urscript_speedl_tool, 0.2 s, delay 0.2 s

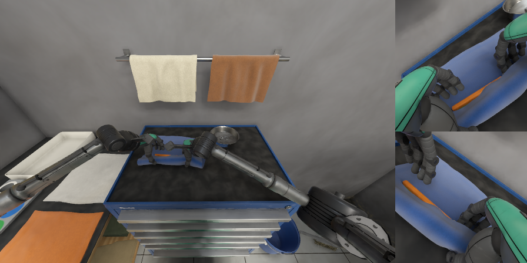R -51 451 385, -21 98 1, -18 -5 98, 43, tips 15 18 124, 21 75 126, 4 76 125, -12 70 122, -28 72 109. L -170 423 385, 21 98 2, -18 6 -98, 62, tips 15 -8 124, 21 -85 125, 4 -86 125, -13 -85 121, -28 -88 109. Base. Head 0 36. Camera 578, 0 61 79, 100 0 0

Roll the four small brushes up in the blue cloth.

speedl(in_tool([0.000, 0.000, 0.000, 0.00, 0.00, 0.00]), a=5) # right
rq_move(147) # right
set_thumb([0.000, 0.000, 0.000]) # right
set_index([0.000, 0.000, 0.000]) # right
set_middle([0.000, 0.000, 0.000]) # right
set_ring([0.000, 0.000, 0.000]) # right
set_little([0.000, 0.000, 0.000]) # right
speedl(in_tool([0.003, 0.031, 0.016, 0.00, 0.00, 0.00]), a=5) # left
rq_move(91) # left
set_thumb([0.000, 0.000, 0.000]) # left
set_index([0.000, 0.000, 0.000]) # left
set_middle([0.000, 0.000, 0.000]) # left
set_ring([0.000, 0.000, 0.000]) # left
set_little([0.000, 0.000, 0.000]) # left
set_base([0.000, 0.000, 0.00])
set_head([0.00, 0.00])
